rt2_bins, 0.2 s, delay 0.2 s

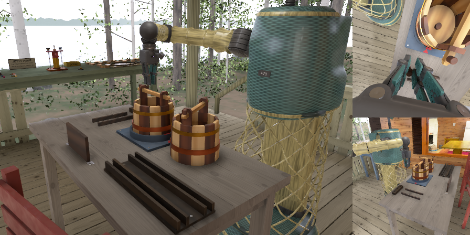R 528 -418 1001, 0 -1 -100, 100 -4 0, 14. Base. Camera 1326 688 1271, -63 -71 -32, -75 66 1

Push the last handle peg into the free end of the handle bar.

0 138 157 140 128 128 128 236 128 128 128
